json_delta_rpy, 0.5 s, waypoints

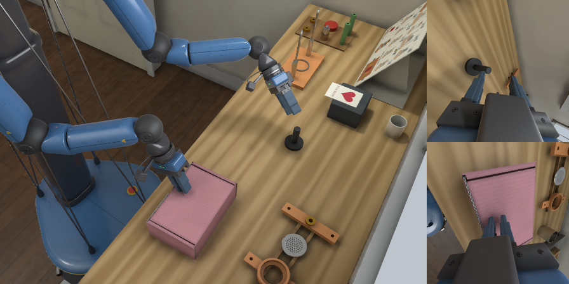R 507 24 93, 42 4 -91, 90 9 43, 14. L 627 431 141, 76 -20 -61, 48 -46 75, 55. Base. Camera 964 -464 1146, -36 50 -79, 81 59 1

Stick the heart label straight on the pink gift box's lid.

{"right": {"position": {"x": -0.9, "y": -4.4, "z": 22.3}, "rotation": {"roll": 1.0, "pitch": 0.4, "yaw": -2.5}, "grip": 0.58}, "left": {"position": {"x": -5.6, "y": 107.6, "z": -6.4}, "rotation": {"roll": -3.7, "pitch": -2.2, "yaw": 20.5}}, "base": {"forward": -0.1, "left": 0.0, "turn_left": 0.0}}
